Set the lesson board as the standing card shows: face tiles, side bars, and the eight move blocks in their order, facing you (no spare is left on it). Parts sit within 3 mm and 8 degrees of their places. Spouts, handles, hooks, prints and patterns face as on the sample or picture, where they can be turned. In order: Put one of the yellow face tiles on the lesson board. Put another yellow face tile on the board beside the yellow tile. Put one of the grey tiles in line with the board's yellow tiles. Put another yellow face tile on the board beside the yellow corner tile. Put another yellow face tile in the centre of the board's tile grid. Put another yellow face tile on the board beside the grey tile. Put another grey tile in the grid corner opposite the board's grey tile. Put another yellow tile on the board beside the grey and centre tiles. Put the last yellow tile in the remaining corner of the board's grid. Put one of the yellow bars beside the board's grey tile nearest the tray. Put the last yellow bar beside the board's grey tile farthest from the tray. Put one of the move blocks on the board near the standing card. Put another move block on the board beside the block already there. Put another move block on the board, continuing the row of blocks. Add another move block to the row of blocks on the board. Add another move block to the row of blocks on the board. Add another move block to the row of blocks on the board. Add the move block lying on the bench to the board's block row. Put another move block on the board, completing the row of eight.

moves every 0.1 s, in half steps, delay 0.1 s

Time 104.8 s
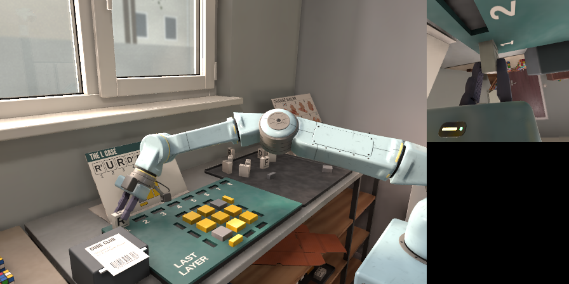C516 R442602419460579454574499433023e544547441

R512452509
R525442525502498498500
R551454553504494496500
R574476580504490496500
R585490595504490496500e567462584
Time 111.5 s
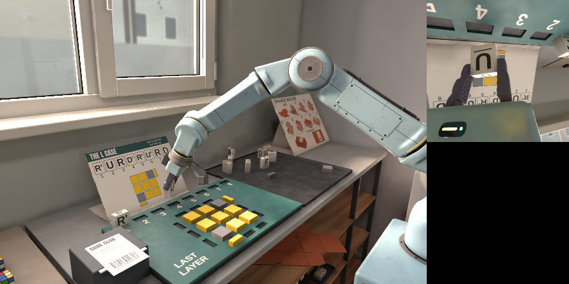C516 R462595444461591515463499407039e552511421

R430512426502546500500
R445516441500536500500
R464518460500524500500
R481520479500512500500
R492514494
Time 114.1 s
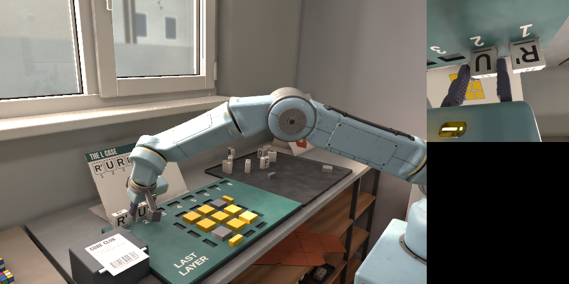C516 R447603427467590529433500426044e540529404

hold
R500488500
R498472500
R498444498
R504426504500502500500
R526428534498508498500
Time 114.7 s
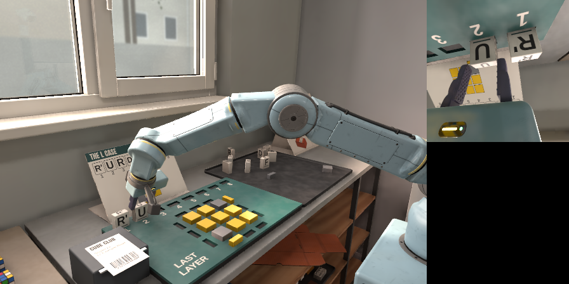C516 R447595427467590529433500426044e542524404

R550442565496516496500
R567466586494524496500e536440544
R577488594494526496485e533448548
R579500599494526496500
R577502596494526496500
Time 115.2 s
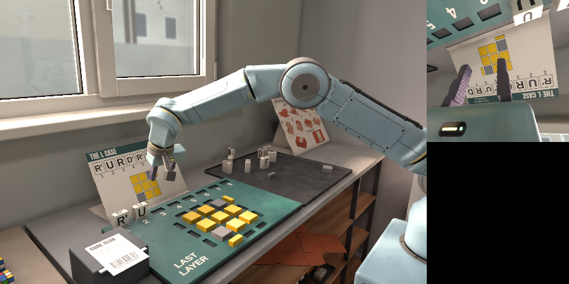C516 R461584445475592531422500438041e549512412

R575500596494526496500
R575500598494526496500
R577500598494526496500
R577500596494526496500
R577500594494526498500
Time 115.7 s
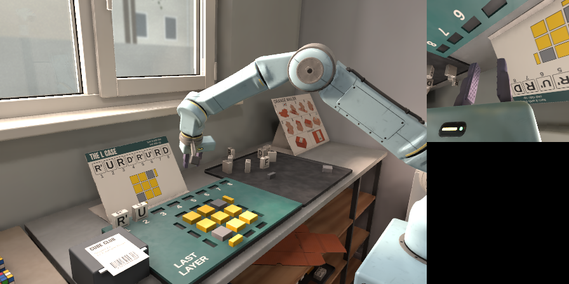C516 R483584475487594530408500461029e559504427

R575502594492526498500
R575500596492526498500
R577500596492526498500
R575500594494526500500
R573502594494526500500
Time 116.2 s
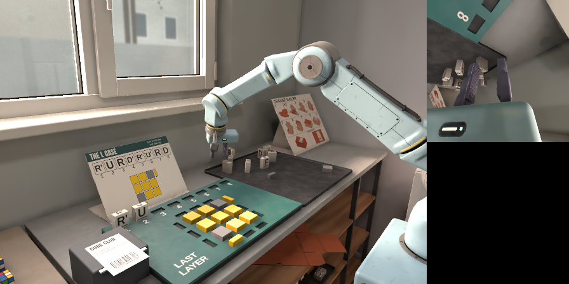C516 R504584501496597526401500485029e566504442

R575506596492526500500
R575510594492524500500
R573518592494524500500
R569528588494524500500
R558542573494520500500
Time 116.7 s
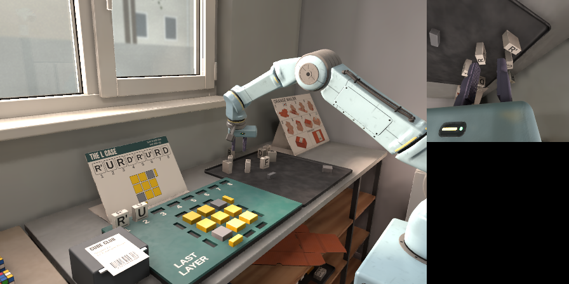C516 R522587525501598520400500507029e571509455

R539548552496514500500
R521540527500508502500
R509530513
R502514500500500500500
hold
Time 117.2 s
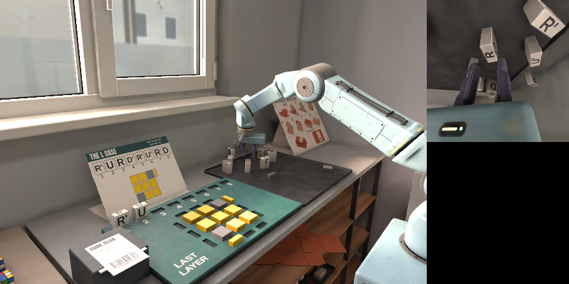C516 R532597537503598517402499518029e573517465

hold
hold
R500516500
R500530500
R500536500
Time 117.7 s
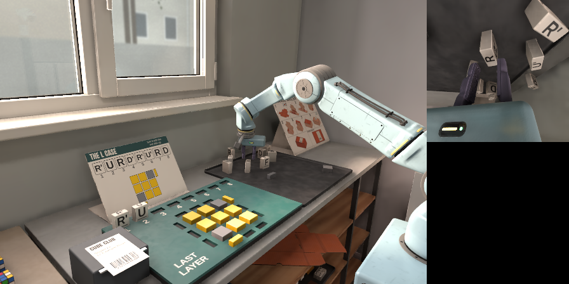C516 R532600537503599517402500518029e573518466

R500530500
R502522500
R504514500
hold
hold
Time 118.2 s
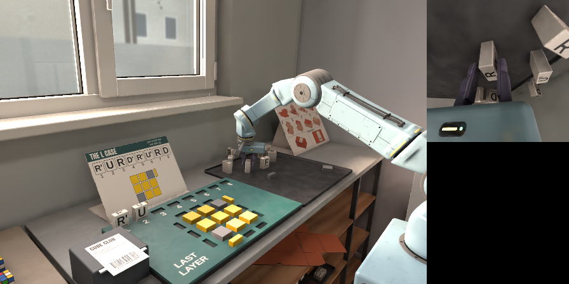C516 R532606537503599517402500518029e572521467

R500500500500500500471
hold
hold
hold
hold
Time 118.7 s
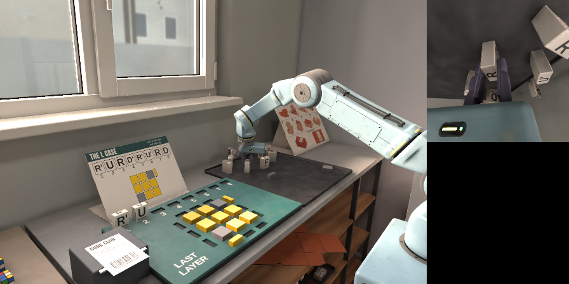C516 R532606537503599517402500518018e572521467

hold
hold
hold
R500486500
R500470498
R496442492502494500500
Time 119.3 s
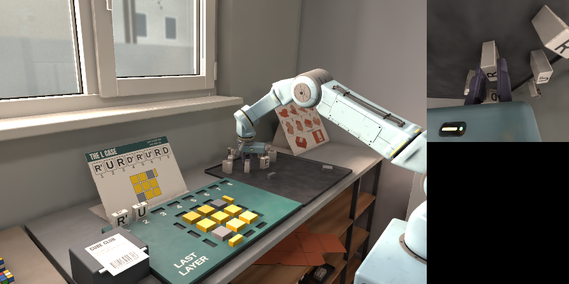C516 R532604537503599517402500518018e572519466

R487424483500486498500
R468428458500468498500
R449448437500450500500
R440470423500440500500
R438490420500438500500
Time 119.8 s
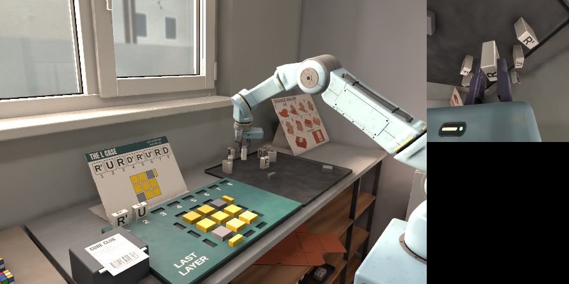C516 R524588526498598518401500489018e574508457

R438500420500438500500
R440500421500438500500
R438500418498436500500
R438502420498438500500
R438500420500438500500
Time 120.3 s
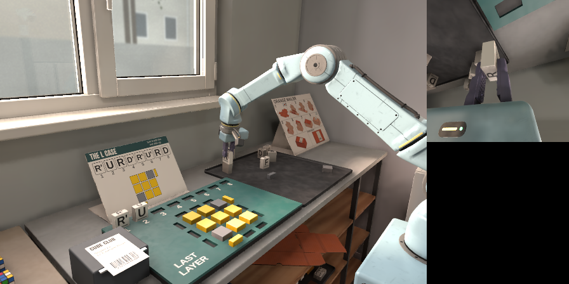C516 R508588504489599513424500435018e572504451

R440500421500438500500
R439500416500436500500
R440500421500438500500
R440500421500440500500
R440502419498438500500
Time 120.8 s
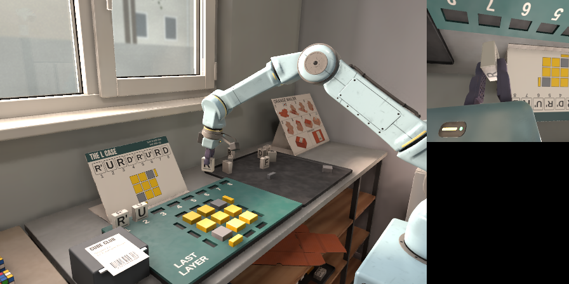C516 R491588482484599505474500403018e568506447

R440502419498436500500
R440502419500438502500
R441504417500438502500
R442508419500438500500
R440516421500438500500
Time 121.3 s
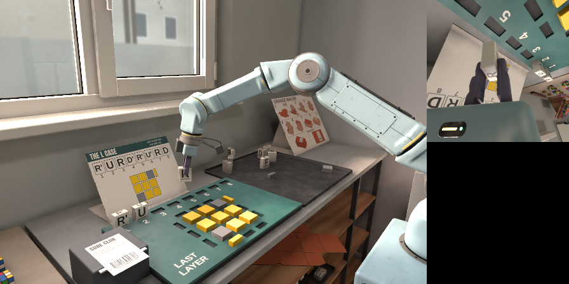C516 R475589459484598494533500406018e558514443

R442522423500440500500
R452532433500448500500
R463542446498458500500
R478540469498474500500
R491530489
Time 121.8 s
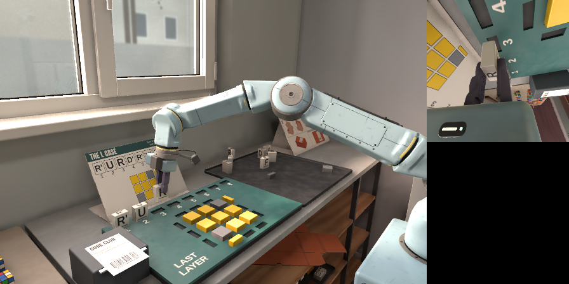C516 R463597441489598486573499432018e547529437

R498516498
hold
hold
hold
R500502502502498502500
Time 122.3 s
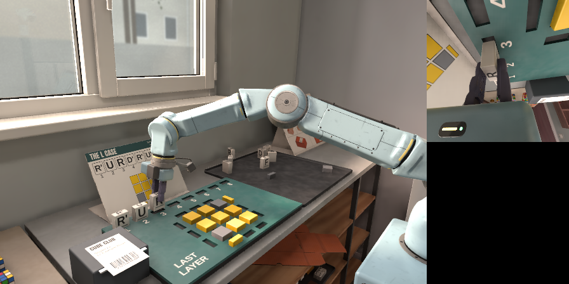C516 R462600440489598486574499433018e547530437

R500508502
R500512502
R500516502
R500512500
R500508500
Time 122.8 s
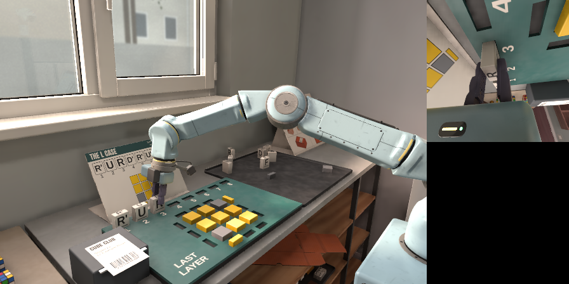C516 R462603441488598487574500433018e547531438

R500504500
hold
hold
R500500500500500500510
R500500500500500500505
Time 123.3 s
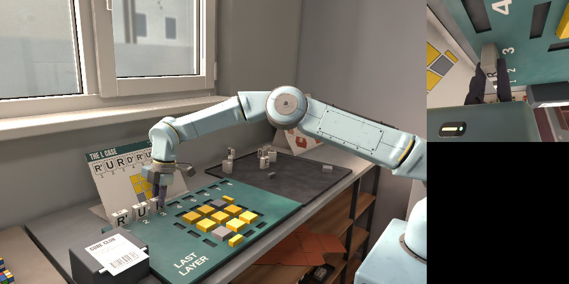C516 R462604441488598487574500433020e547532438

hold
hold
hold
hold
R500488498
R504472500
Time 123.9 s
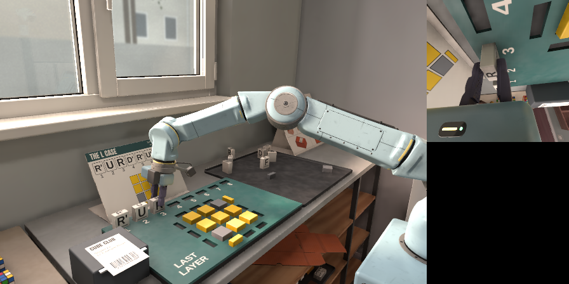C516 R462603441488598487574500433023e547531438

R508448506
R517434519500504500500
R541450550500510500500e542450536
R568472582500514500500
R581490597500516500500
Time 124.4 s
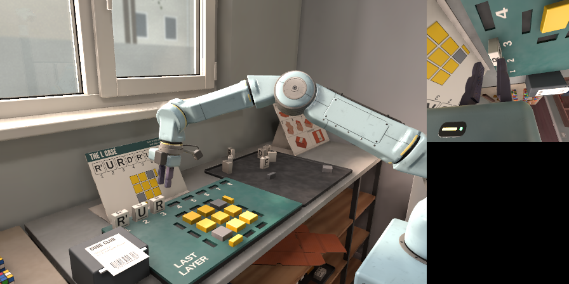C516 R469591448487598488571500430023e552522441

R581496593500518500506
R579500595498518500500
R579500597498516500500
R579500595500516498500
R581500597500516498500
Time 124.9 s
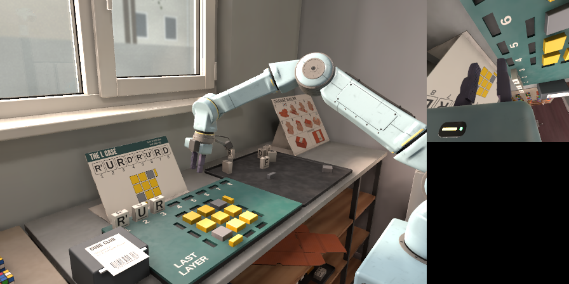C516 R493590478485598490557500418029e572510458

R581500597500518500500
R581502597500518500500
R581500597500516500500
R577500594500516500500
R581500597500518498500
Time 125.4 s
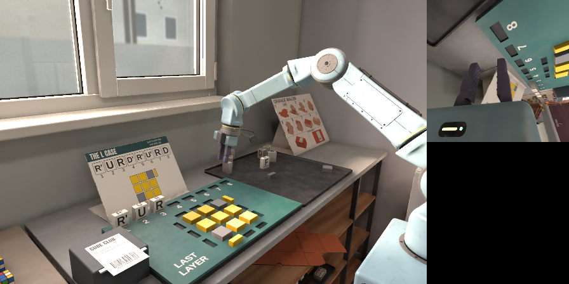C516 R514590504484598492543500410029e587507469

R581500597500518498500
R579500595500516500500
R579500595500516500500
R577500594500516500500
R581500597500518500500
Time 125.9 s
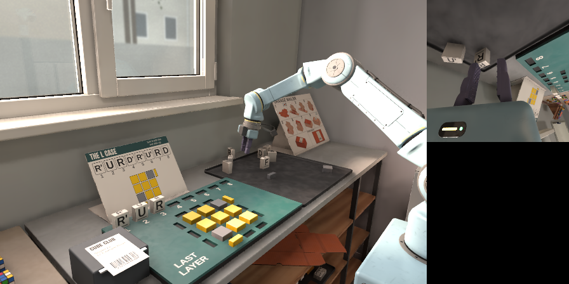C516 R536590531483598494528499404029e598511478

R581502597500518500500
R579504595500516500500
R579508597500516500500
R577512594500518500500
R568522582500516500500
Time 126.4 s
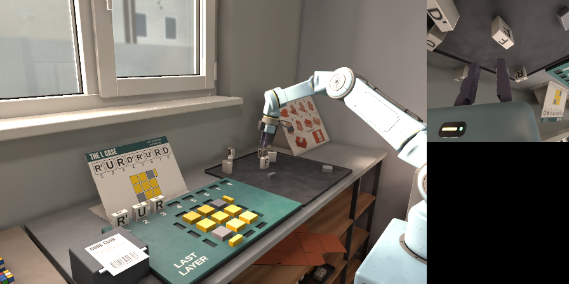C516 R555591555482598497514499401029e605520487

R554528565500512500500
R532528540
R515524519502502498500
hold
R502504500
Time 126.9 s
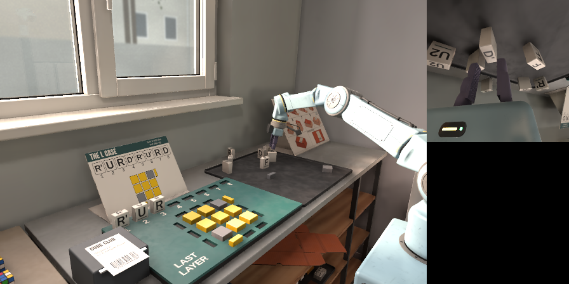C516 R566598567483599498507500400029e608535494

hold
hold
R500514500500502502500
R500530502
R500536502
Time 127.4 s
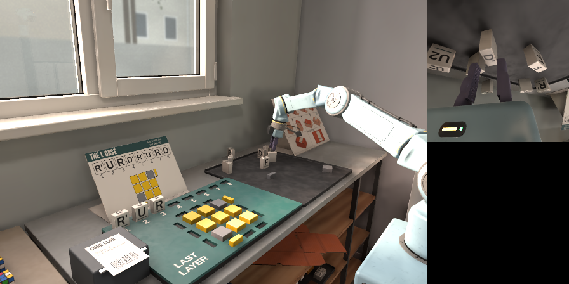C516 R566600567482598499506500400029e608535494

R498532500
R500522502
R500514504
hold
hold
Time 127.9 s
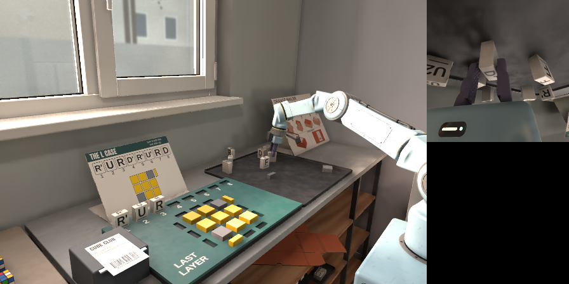C516 R565606567482598498506499400029e608540495

R500498500500500500471
hold
hold
hold
hold
hold
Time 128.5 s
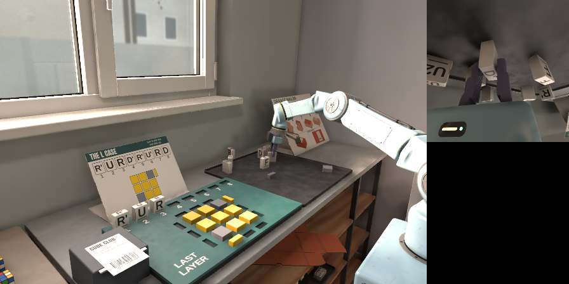C516 R565606567482598498506499400019e608540495

hold
hold
hold
hold
R500488502
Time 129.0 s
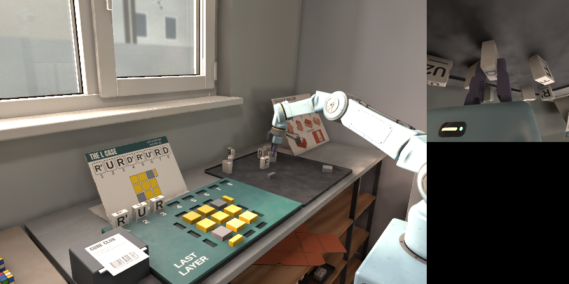C516 R565606567482598498506499400018e608540495

R500472500
R492446492500504500500
R483428479500512500500
R460426456500526500500
R442438435500540500500
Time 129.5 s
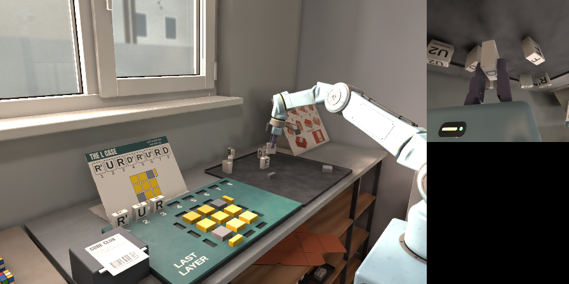C516 R561592563482598500495500400018e607527490

R430458422500548500500e477412447
R425474416500552500500
R421486411500554500500
R421492411498554498500
R423498412498554498500
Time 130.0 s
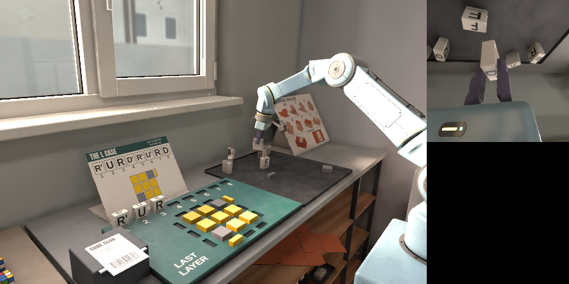C516 R541585539485598509449500414018e596507474

R423500412500554500500
R423500412500554500500
R421500411500554500500
R421500411500556500500
R423500412500554500500
